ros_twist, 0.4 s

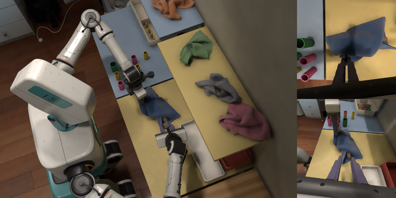R 437 -31 122, 7 71 -70, 99 -10 -1, 30. L 380 173 63, 5 0 -100, 18 -98 0, 7. Base. Camera 267 -600 1515, 9 46 -88, 93 -35 -9

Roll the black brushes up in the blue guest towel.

right_twist: {linear: {x: 0.000, y: 0.000, z: 0.000}, angular: {x: 0.00, y: 0.00, z: 0.00}}
right_gripper: {position: 0.030}
left_twist: {linear: {x: 0.034, y: 0.015, z: 0.132}, angular: {x: 0.02, y: -0.17, z: -0.05}}
left_gripper: {position: 0.006}
cmd_vel: {linear: {x: 0.000, y: 0.000}, angular: {z: 0.000}}
